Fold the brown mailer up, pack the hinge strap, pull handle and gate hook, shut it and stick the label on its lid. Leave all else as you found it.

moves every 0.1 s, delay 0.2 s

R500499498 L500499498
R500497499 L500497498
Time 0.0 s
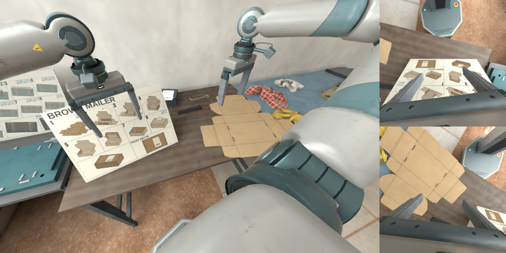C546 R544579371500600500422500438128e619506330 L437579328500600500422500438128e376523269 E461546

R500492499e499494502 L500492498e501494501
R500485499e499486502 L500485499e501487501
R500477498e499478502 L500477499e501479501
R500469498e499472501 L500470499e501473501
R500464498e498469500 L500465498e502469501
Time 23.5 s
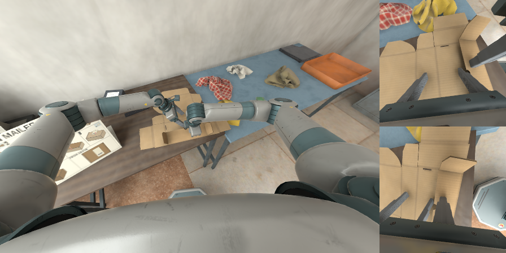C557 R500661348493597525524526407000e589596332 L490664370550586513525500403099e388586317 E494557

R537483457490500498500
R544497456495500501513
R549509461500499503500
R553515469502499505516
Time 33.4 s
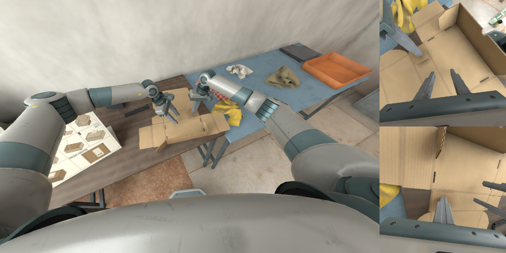C557 R503664386473596494407473476000e583598332 L477659369538592501480509402047e385576318 E494557

L452504496508540514484
L453505495508540514500
L452504495508541514485
L452505495507541514500
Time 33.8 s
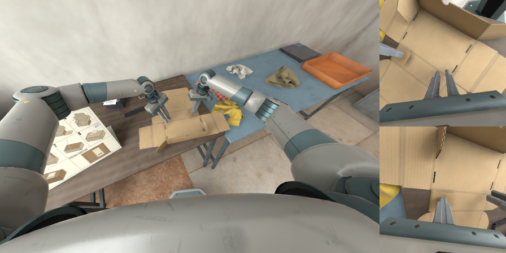C557 R503664386474596493407473476000e583598332 L462660367524597495439511421015e382571318 E494557

L452504495507539513500
L451505495505531511500
L452505495504523508500
L464503497
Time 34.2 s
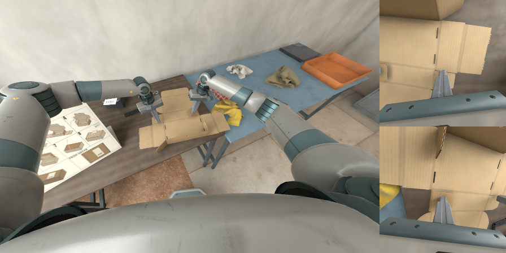C557 R503664386474596493407473476000e583597332 L447662366507600497410505456000e379567317 E494557

L479502498
hold
L498500499
hold
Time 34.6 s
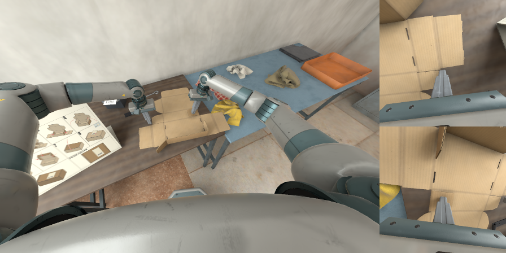C557 R503664386474596494407473476000e583597332 L434663365500600500403500474000e374565314 E494557

hold
hold
R499509498 L500506503500501500500
R499510498 L500512506
L502512506
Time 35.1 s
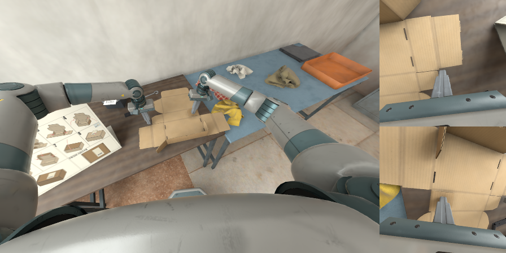C557 R503664386474596493407473476000e583597332 L434663365500600500403500475000e373565313 E494557

L504508505
L506503503
L507501502
L507495502
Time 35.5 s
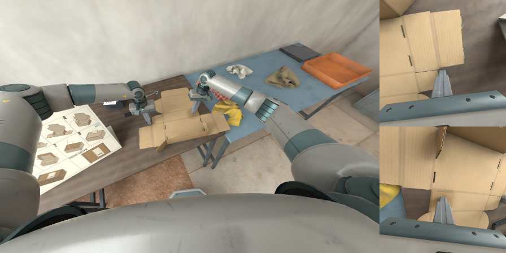C557 R503664386474596494407473476000e583598332 L434666366500600500403500476000e375567315 E494557

L506489502
L507480502
L510473503
L515470504
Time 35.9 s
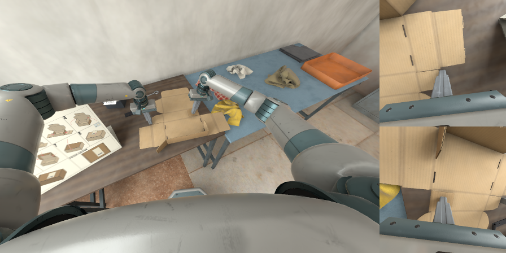C557 R503664386474596493407473476000e583598333 L435665367499600500403499476000e376566315 E494557

L519470505e507483508
L525471506
L530475508501501498500
L535480510501501496500
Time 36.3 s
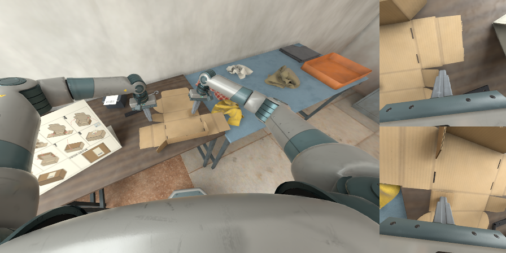C557 R504664387474596494407473476000e583598333 L437657368499600500403499476000e377562317 E494557

L538487511502500493500
L538494512503500488500
L538500512505500484500
L536509512505500482500
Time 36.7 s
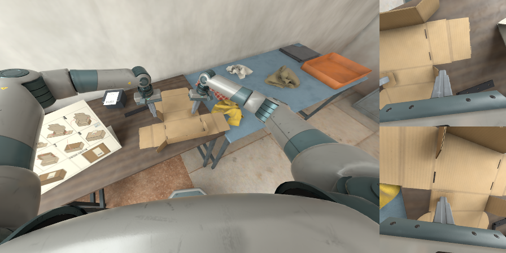C557 R503664386474596493407473476000e583598333 L447650370502600500403502476000e381559320 E494557

L532517512504500484500
L527525511503500487500
L521529509502500491500
L515530507502500494500
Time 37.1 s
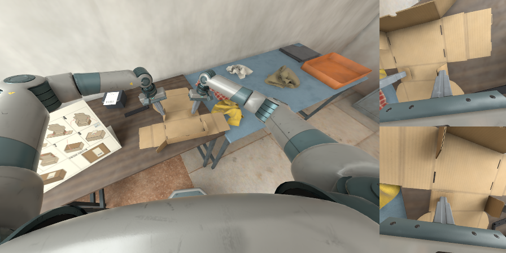C557 R503664386474596493407473476000e583598333 L458651374519598505405519477000e381564320 E494557

R500507498 L510527505
R503491499501500496500e500491505 L505519504
R508473499502501492500e502480510 L502510502500500500500
R519458501503501488500 L496492498499500504500
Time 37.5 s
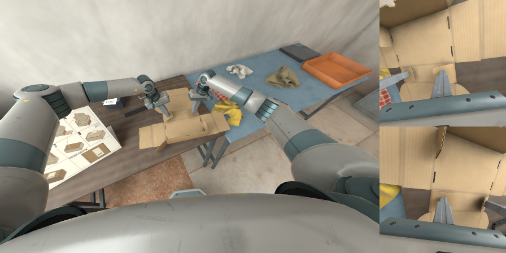C557 R503664386473596493407473476000e583598332 L464660376527596506407527477000e384571319 E494557

R529451503503501485510 L490477492498500508500
R531457508497500484500 L480467488498500513500
R526465514491499484540 L471468484497500515500
R510474517486499485536 L465480477497500514500e491474500
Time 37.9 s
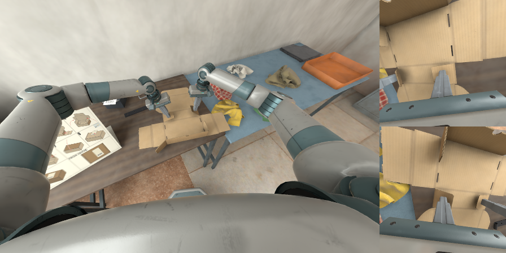C557 R508655386484599496404483476003e585590334 L464661375524597506406525477000e385571319 E494557

R496482515486499486500 L466494469497500511511
R491488509490499490500 L479506462497500509500
R493493503 L496513459498500507538
L515517466498500507500
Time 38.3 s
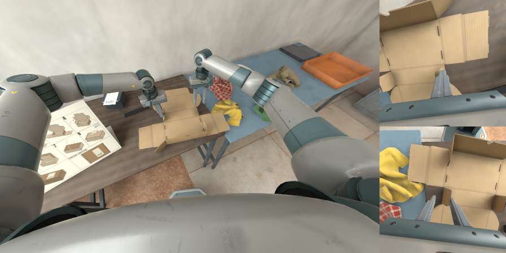C557 R513646391500599484403496477046e573580341 L454653370510600503403510477000e381562319 E494557

L526519476498500506500
R501499499500500500500 L524515488
hold
hold
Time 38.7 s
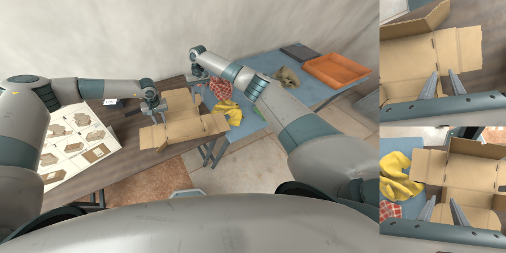C557 R511644392505598480403500476046e567578343 L456658359502600501403502476038e383564320 E494557

hold
R500499498
hold
hold
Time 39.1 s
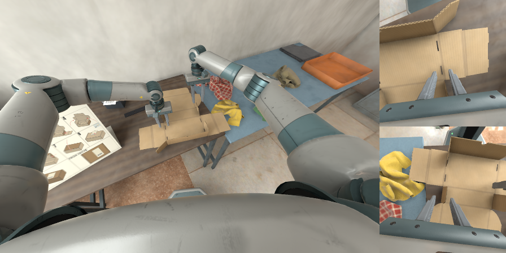C557 R511644392505598480403500476046e566578343 L459661358500600500403500476038e387565321 E494557

hold
R501499499 L501499499
R502499498 L501498498
hold
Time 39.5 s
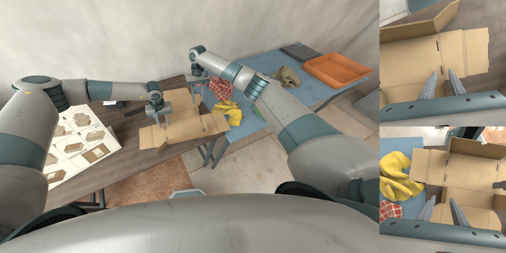C557 R511644392505598480403500476046e566578343 L459661358500600500403500476038e387565321 E494557

hold
hold
hold
R498507499495500499500 L500501499
R496515499491500498500 L500502499
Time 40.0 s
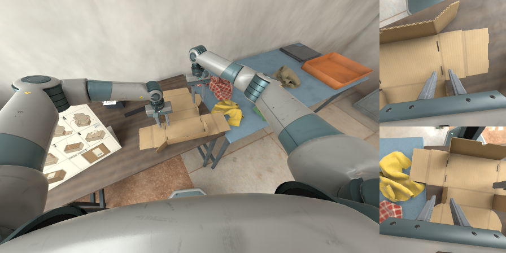C557 R512644392505598480403500476046e567578343 L459660358500600500403500476038e387565321 E494557

R495521499487500497500 L500503499
R495523500487500496492
R500526496490500497500 L500502499
R505529491495499498488 L501502498
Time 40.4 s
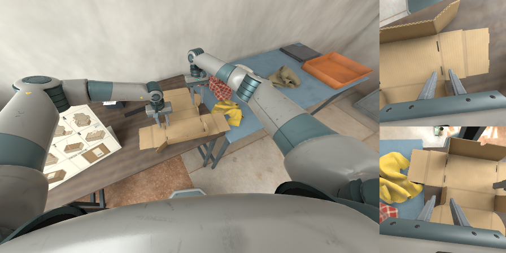C557 R510649392507595470403500476041e559578343 L459661358500600500403500476038e387565321 E494557

R509526489 L501502498
R509519492 L502502498
R507510495500500500500
hold
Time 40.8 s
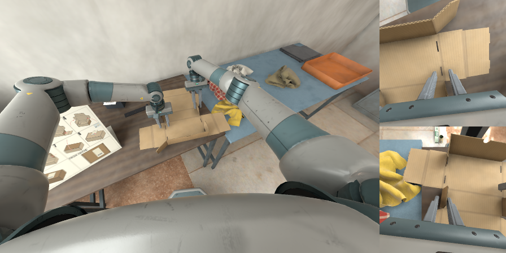C557 R512658390509593464403500475026e549580342 L459662357501600500403501476038e387566321 E494557

L500500499
R500499498500500500474
hold
hold
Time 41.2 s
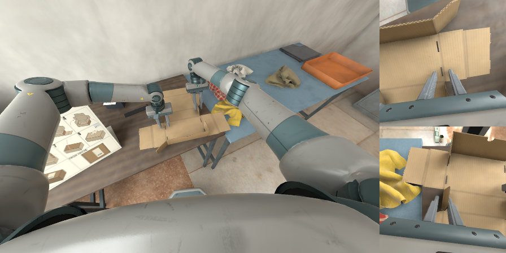C557 R513660390509593464403500476023e549581342 L459662357500600500403500476038e387566321 E494557

hold
hold
R501498497504500501500
R501496496509500502500
R502495495513500503500
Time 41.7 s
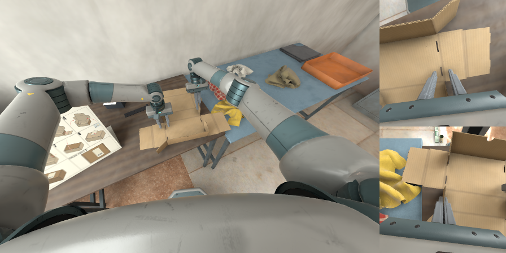C557 R512660390509593464403500476002e549581342 L459663357500600500403500476038e387566321 E494557

R503494494517500505500e557510495
R503493493520500506500
R503493492523500507500
R502493490524500507500
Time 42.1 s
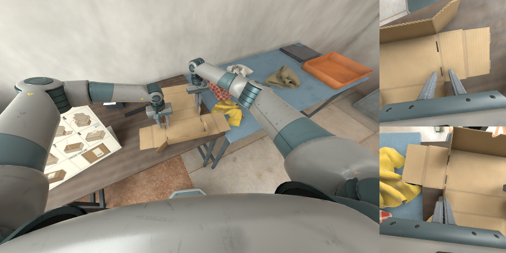C557 R513658389507597477403501476002e562584341 L459662357501600500403500476038e387566321 E494557

R502493490525500507500
R502494489525499507500
R502495489525499507500
R502495489525499507500
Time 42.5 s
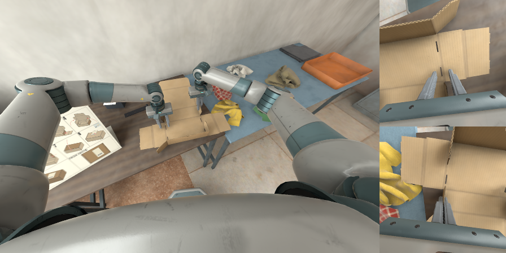C557 R513656387500600503403501476002e581588337 L459663357500600500403500476038e387567321 E494557

R502496489525500507500
R502497489526500507500
R502498489526500507500
R501498489526499507500
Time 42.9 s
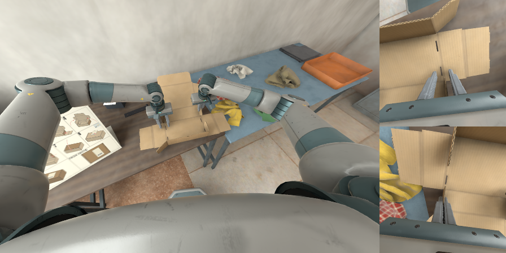C557 R514655384493595529403500476002e595592330 L459663357500600500403500476038e387567321 E494557

R501499489525499507500e525521473
R502500490525500506500e522522472
R502501489525500506500e519525470
R502501489525500506500e517528468
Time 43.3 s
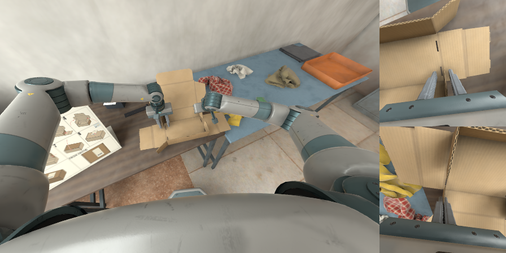C557 R515654381486583554403500476002e605598322 L459663358500600500403500476038e387567322 E494557

R501501490521500505500e513524472
hold
hold
R500500499
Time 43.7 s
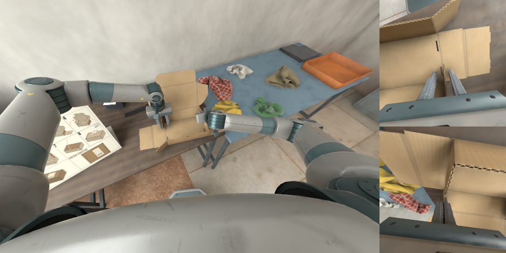C557 R515654378482566573403500476002e610606313 L459662358500600500403500476038e387567322 E494557

hold
L500499499500499500462
hold
hold
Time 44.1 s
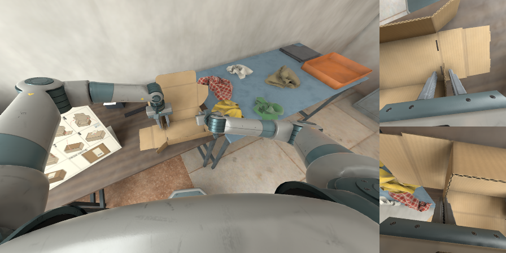C557 R516654377482564575403500476002e611607311 L459663358500600500403500476037e387567322 E494557

hold
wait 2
R500500500501500500528 L500499499
hold
hold
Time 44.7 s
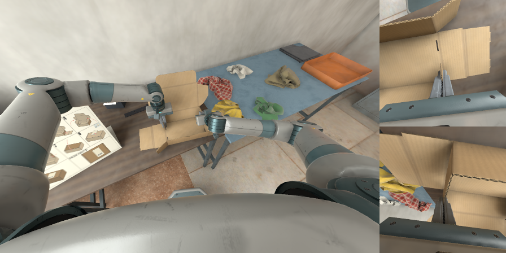C557 R516654377482564575403500476002e611607311 L459663358500600500403500475002e387567322 E494557

hold
R501495495
R504482484
R510467471498500500500 L499500499503500501500
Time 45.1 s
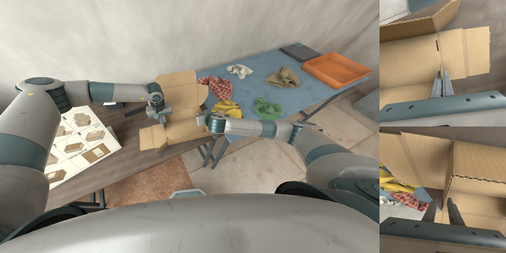C557 R516655378482563575403500476030e611608311 L459663357500600499403500476002e387567322 E494557

R521458465491500498500 L499502499508500503500
R534460466482500495493e527459511 L500504498515500504500
R552475480472500492500 L500505497519500505500
R564494493466500491489 L501506497520501505500
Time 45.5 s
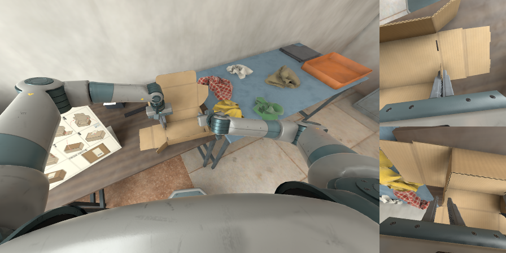C557 R518647371482565574403500476030e614605310 L459663357500600501403500476002e387567321 E494557

R570513503462500491500 L501508498514500504500
R570526508460500491488 L501509499508500502500
R566537511460500491500
R560543512462500492500 L500507499
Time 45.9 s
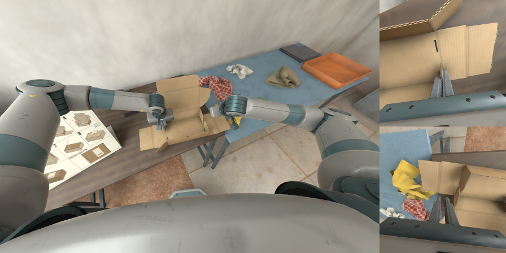C557 R536643367489586549403501476012e625589312 L459664357495598521403500476002e386568321 E494557

R552544511470501493500
R543539509479501495500
R529526506
R515514503495500499500
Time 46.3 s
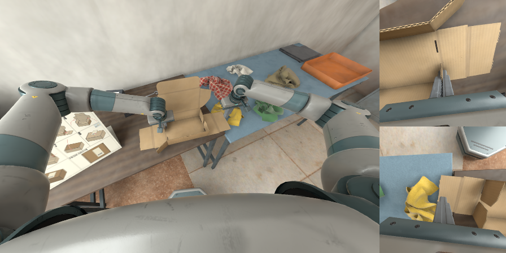C557 R556656371497599510403500475000e626583315 L459665358494597525403500475002e386569321 E494557

hold
hold
hold
hold
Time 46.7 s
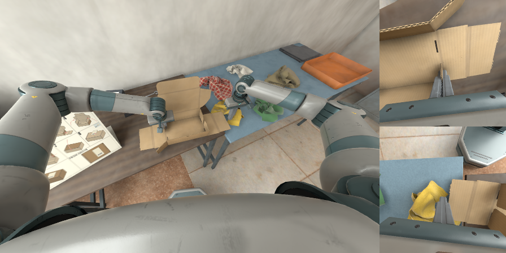C557 R563663373499600500403499476000e625584315 L459665358494597525403500475002e386569321 E494557

hold
hold
R499498500
R498498500
hold
R498499500
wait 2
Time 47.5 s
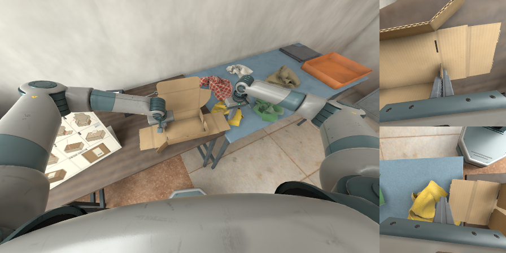C557 R563663373500600500403500476000e625585316 L459665358494597525403500475002e386569321 E494557

R497507501500499499500
R495514501
R493516500
R493512499
R492506498e495501504
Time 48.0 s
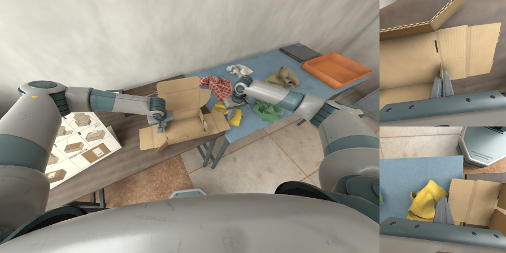C557 R562665373500600500403500475000e624585316 L459665358494597525403500475002e386569321 E494557

R493501498
R494492499
R494484499
R491474498
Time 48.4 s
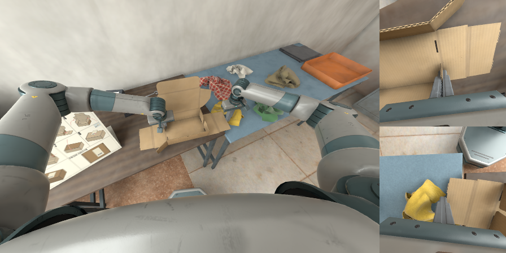C557 R560668373501600500403501475000e622586317 L459665358494597525403500475002e386569321 E494557

R486467497
R478463495
R470463493
R463466491
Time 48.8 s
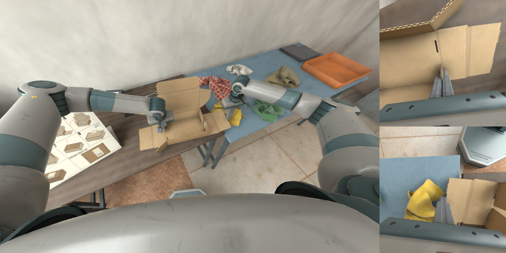C557 R559662373501600500403501475000e622584318 L458665358494597525403500475002e386569321 E494557

R460473490500500502500
R465491491500500506500
R473510493499500511500
R484527495499500515500
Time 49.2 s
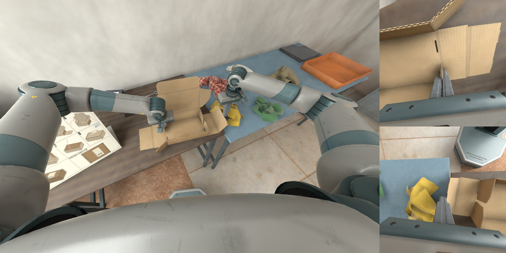C557 R550651371501600500403501475000e619581322 L459665358494597525403500475002e386569322 E494557

R491535497499500516500
R495532498501500512500
R496521499502500507500
R492498498504500502500
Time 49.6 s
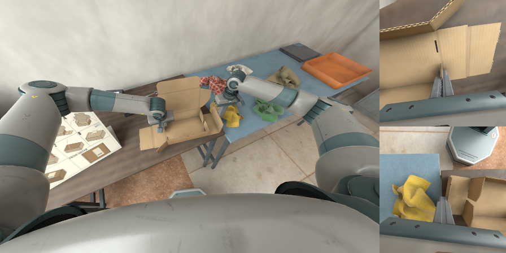C557 R544656369489599499404489474000e620586319 L459664358494597525403500475002e386569321 E494557

R488481496506500499513e500492504
R483468495509500495500
R477458495511500494529
R468459492512500493500
